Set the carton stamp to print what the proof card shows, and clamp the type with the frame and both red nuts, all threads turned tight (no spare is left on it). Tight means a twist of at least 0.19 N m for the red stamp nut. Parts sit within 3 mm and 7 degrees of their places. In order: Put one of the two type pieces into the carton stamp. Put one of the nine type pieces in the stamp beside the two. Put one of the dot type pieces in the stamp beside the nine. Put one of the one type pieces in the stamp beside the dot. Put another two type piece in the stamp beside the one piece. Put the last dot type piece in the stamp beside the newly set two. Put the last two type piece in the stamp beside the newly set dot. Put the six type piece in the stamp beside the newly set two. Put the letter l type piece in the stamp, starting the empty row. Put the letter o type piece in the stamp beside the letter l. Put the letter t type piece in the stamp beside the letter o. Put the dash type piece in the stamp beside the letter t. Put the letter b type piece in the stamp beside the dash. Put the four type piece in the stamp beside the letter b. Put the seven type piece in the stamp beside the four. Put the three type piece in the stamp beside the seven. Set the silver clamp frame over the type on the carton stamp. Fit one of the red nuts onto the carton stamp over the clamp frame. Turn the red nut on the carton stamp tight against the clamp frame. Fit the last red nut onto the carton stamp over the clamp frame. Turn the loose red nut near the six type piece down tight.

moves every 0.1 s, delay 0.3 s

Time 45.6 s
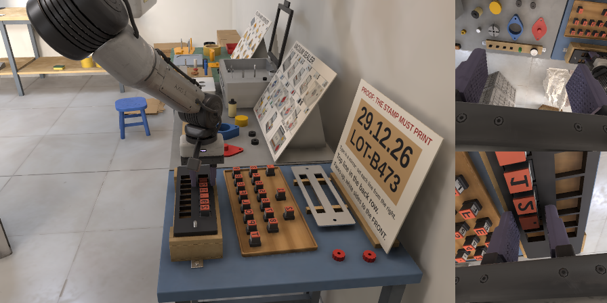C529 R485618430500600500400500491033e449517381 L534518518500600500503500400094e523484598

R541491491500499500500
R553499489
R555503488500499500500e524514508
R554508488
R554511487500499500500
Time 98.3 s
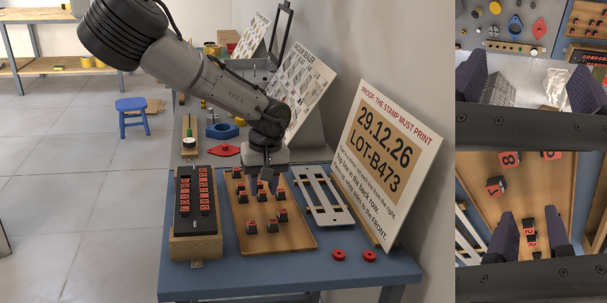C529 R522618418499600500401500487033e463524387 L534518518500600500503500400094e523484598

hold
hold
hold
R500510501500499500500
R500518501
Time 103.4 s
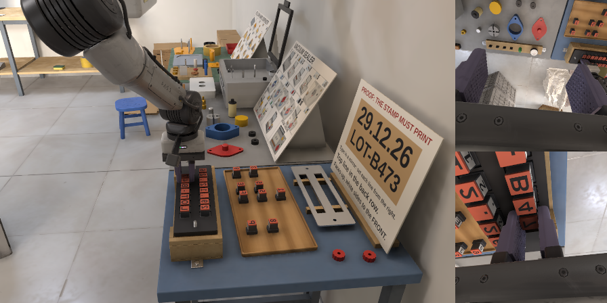C529 R474618434500600500400500491023e447516381 L534518518500600500503500400094e523484598

R500498500
R500488500
R503478502
R518481512
R535492525500499500500
R545500533
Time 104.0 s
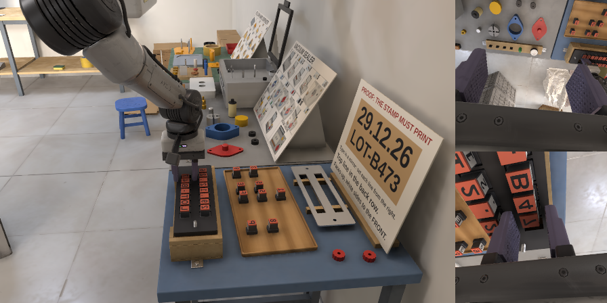C529 R474616434500600500400500491033e447515381 L534518518500600500503500400094e523484598

R547504534500499500500
R546508533500499500500
R546511532500499500500e540530524
R545515532500499500500
R543520530500499500500
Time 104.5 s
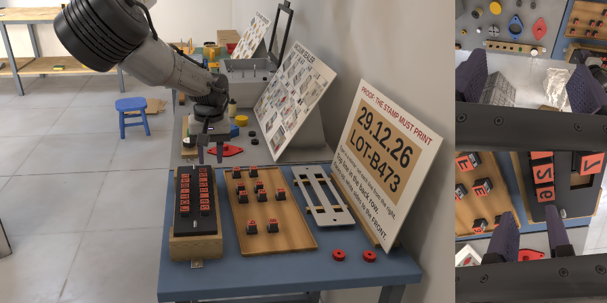C529 R491612446500600500400500490033e457524385 L534518518500600500503500400094e523484598

R533525524500499500500
R524526517
R512517508
hold
R500500499
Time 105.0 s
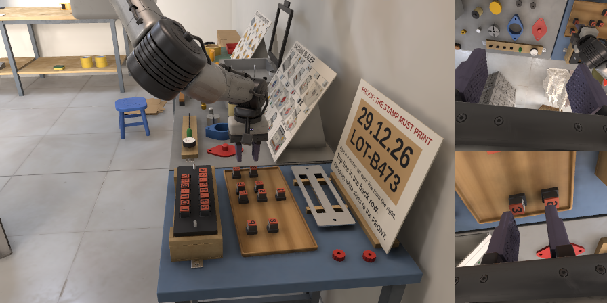C529 R514621462500600500401500488033e476539399 L534518518500600500503500400094e523484598

hold
R500502501
R500510501
R500517500
R499513500
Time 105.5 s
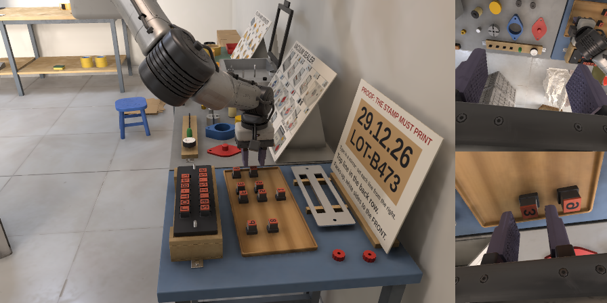C529 R517625464500600500401500488033e478542402 L534518518500600500503500400094e523484598

hold
hold
R501500500
R501500500500500500467
hold
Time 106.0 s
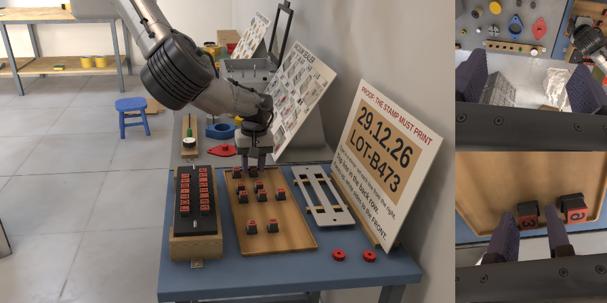C529 R517630465500600500401500488033e478545404 L534518518500600500503500400094e523484598

R500500500
hold
hold
hold
R500497500
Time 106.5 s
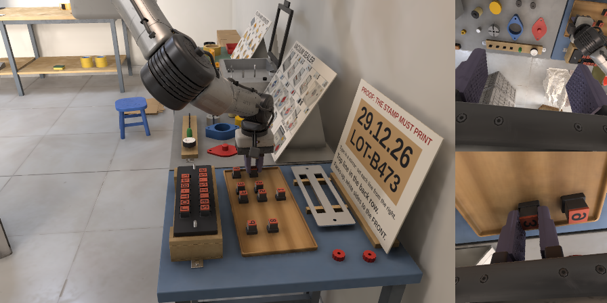C529 R517630465500600500401500488018e478545404 L534518518500600500503500400094e523484598

R500483500
R498467499e499482488
R486462491e491476480
R471466483e480474474
R459474477500501500500e470474471
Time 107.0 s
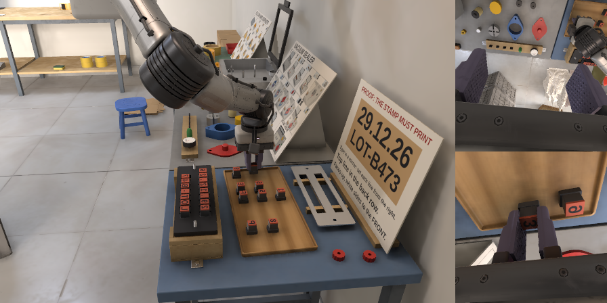C529 R517626465500600500401500488017e478544403 L533518518500600500503500400094e523484598

R454481475e466473472
R453487474500501501500
R453490473500501501500
R453493473
R453496473500501500500
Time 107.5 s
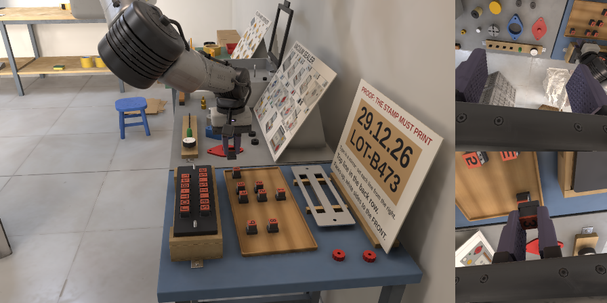C529 R499611455501600500401501489017e467530391 L534518518500600500503500400094e523484598

R460501477
R470505483500501500500
R484512490
R494517496
R499513499500500501500
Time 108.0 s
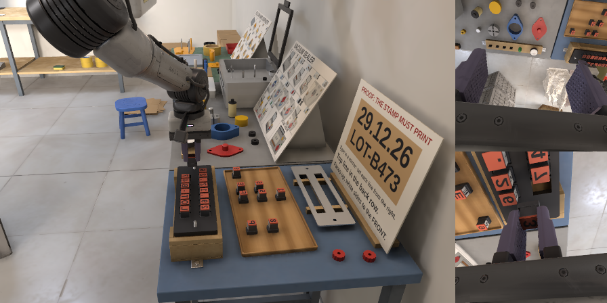C529 R476609441500600500400500491017e449516381 L533518518500600500503500400094e523484598

hold
R501500500
hold
hold
hold
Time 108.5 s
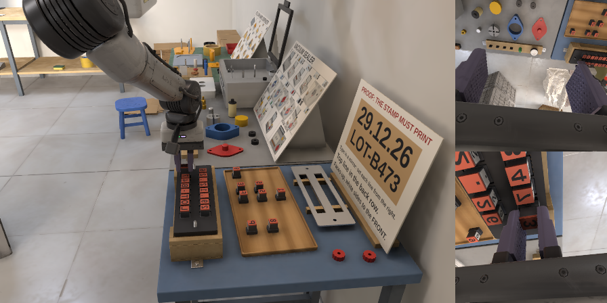C529 R474614439500600500400500491017e448517381 L534518518500600500503500400094e523484598

R501502500
R501504500
R501509500
R500512500
R500509500
hold
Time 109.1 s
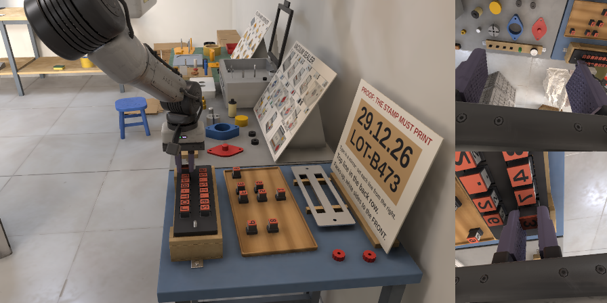C529 R474615440500600500400500491017e448517381 L534518518500600500503500400094e523484598

hold
R500500500500500500516
hold
hold
hold
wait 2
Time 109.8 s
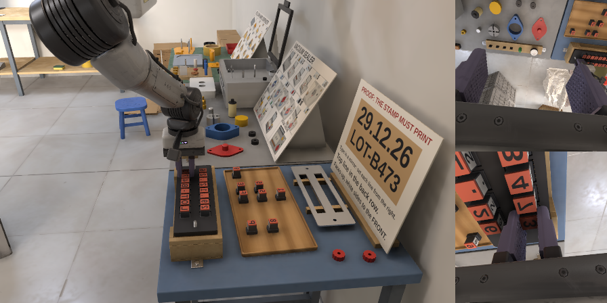C529 R474618440500600500400500491017e449520382 L534518518500600500503500400094e523484598

hold
hold
R500494500
R500482500
R500479500
R500488500
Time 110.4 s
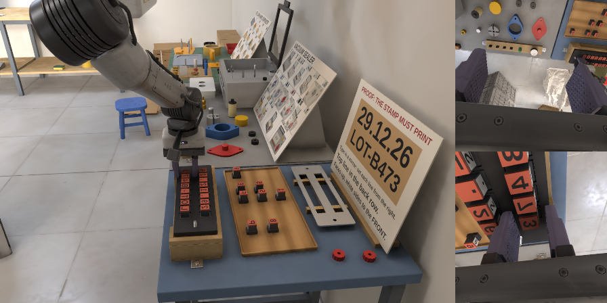C529 R474618440500600500400500491033e449520382 L534518518500600500503500400094e523484598

hold
hold
hold
R519498499500500500540
R539496499500500500540
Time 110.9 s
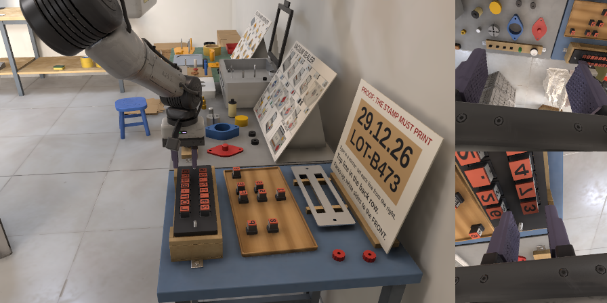C529 R474612440500600500400500491033e447516381 L534518518500600500503500400094e523484598

R552496500500500499540
R553498500500500500540e523510507
R553499499500500500540e525510508
R554499499500500500540e526511510
R553501499
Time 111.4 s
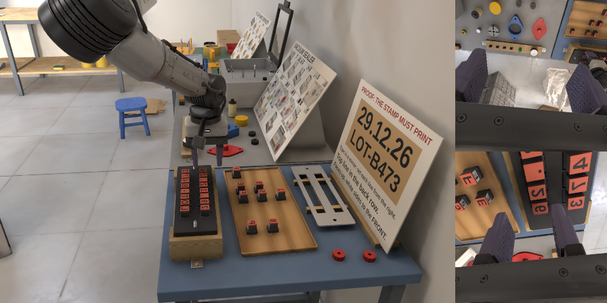C529 R490611440500600500400500491050e452518382 L534518518500600500503500400094e523484598

R553502500
R553503499
R553503499
R552505499
R553507500e531511521
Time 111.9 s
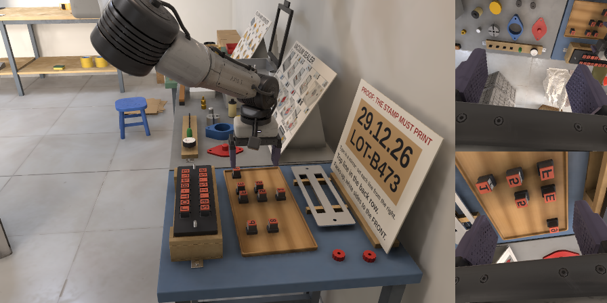C529 R518611439499600500400499491094e466525388 L534518518500600500503500400094e523484598

R552509500
R550511499
R542515499
R532517499
R516512500
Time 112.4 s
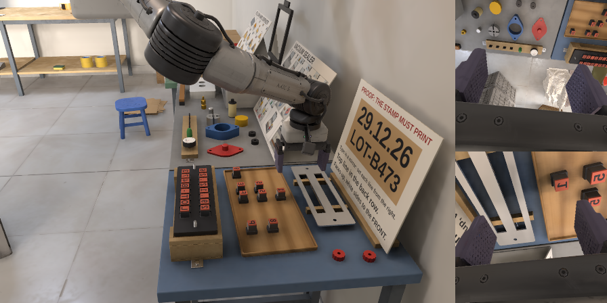C529 R546615439499600500400499491094e482532399 L534518518500600500503500400094e523484598

R505505500
hold
hold
R499519500
R499536500
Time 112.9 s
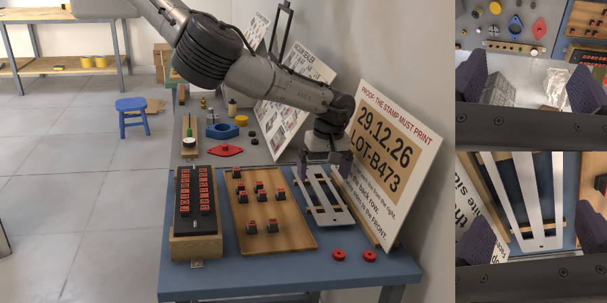C529 R557620439499600500400499491094e491537409 L534518518500600500503500400094e523484598

R498534501
R500519501
R501507499
hold
hold
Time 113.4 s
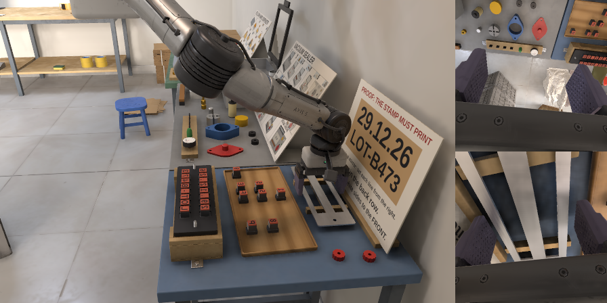C529 R557631439499600500400499491094e491543413 L533518518500600500503500400094e523484598

hold
R500500500500500500496
Re502498500
hold
hold
R500500500500500500496
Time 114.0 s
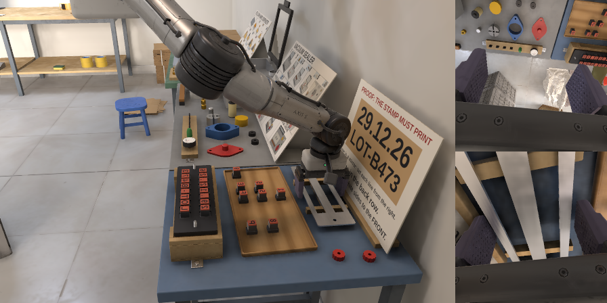C529 R557632439500600500400500491094e491544414 L534518518500600500503500400094e523484598

hold
R500500500500500500496
hold
R500498500500500500496
R500488500
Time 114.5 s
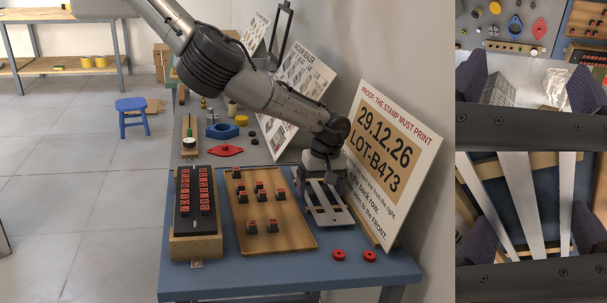C529 R557632439500600500400500491086e492543414 L534518518500600500503500400094e523484598

R498476499
R487471496
R472472492
R459477489e472478466
R454482488e469478467
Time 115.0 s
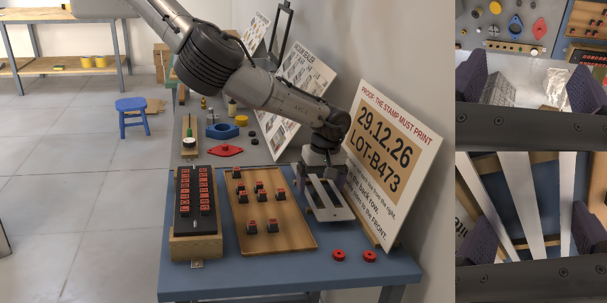C529 R557628439500600500400500491085e491541411 L534518518500600500503500400094e523484598

R452485488e467480470
R451488488e465481473
R450490488e465480476
R450492488e466480479
R450494487e467478481
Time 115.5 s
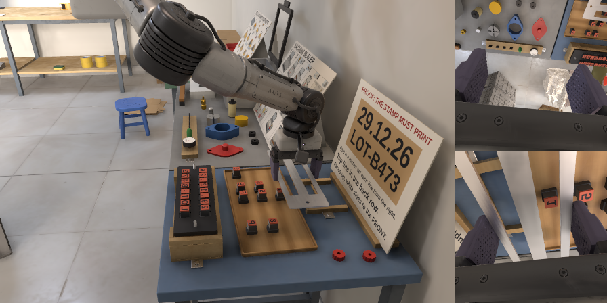C529 R537616433500600500400500491085e476530395 L534518518500600500503500400094e523484598

R450495487
R450495488
R450496488500500500500
R450498487
R451499487
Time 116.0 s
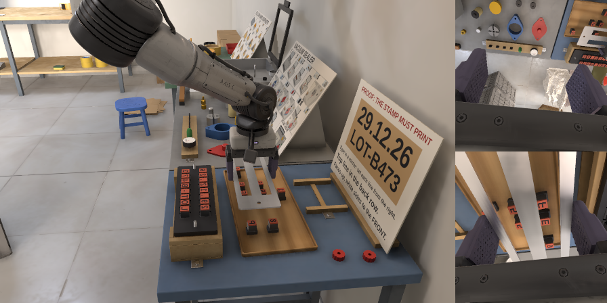C529 R510612427500600500400500491085e458519384 L534518518500600500503500400094e523484598

R459501489
R469504492
R484507496
R494509499
R500507500
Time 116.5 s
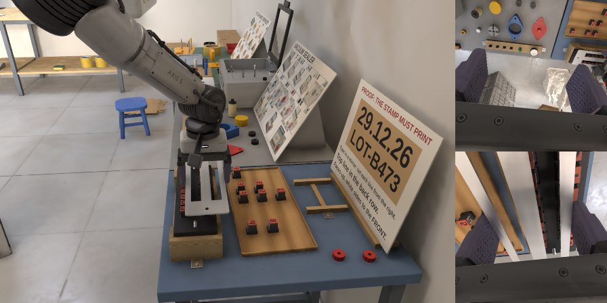C529 R485611420500600500400500491085e444507379 L533518518500600500503500400094e523484598

hold
hold
R500499500
hold
R501501501
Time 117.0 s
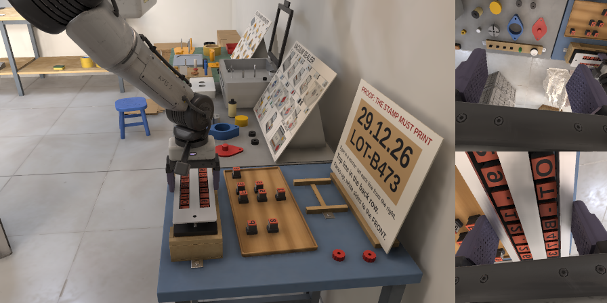C529 R481614419500600500400500491085e443507379 L534518518500600500503500400094e523484598

R501503501
R501505501
R500507500
R500508500
R500508500
R500507500
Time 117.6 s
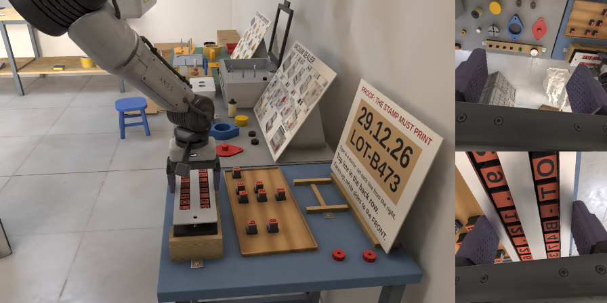C529 R481615420500600500400500491085e444508379 L534518518500600500503500400094e523484598

R500506500
R500504500
hold
hold
R500501500500500499510
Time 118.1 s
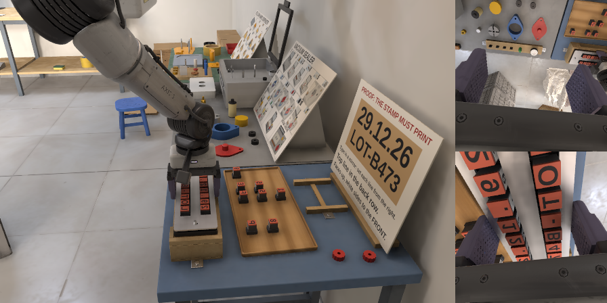C529 R481620420500600500400500491085e445511380 L534518518500600500503500400094e523484598

hold
hold
hold
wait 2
R500494500
R500483500
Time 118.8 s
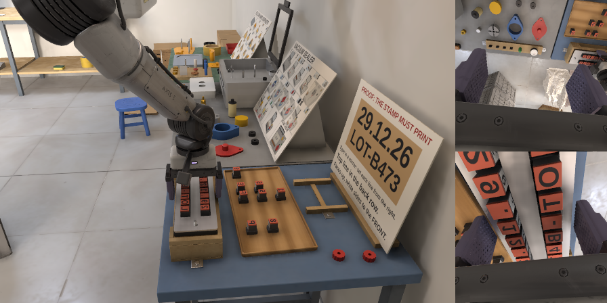C529 R481620420500600500400500491094e446512380 L534518518500600500503500400094e523484598

R500480500
R500488499
hold
hold
hold
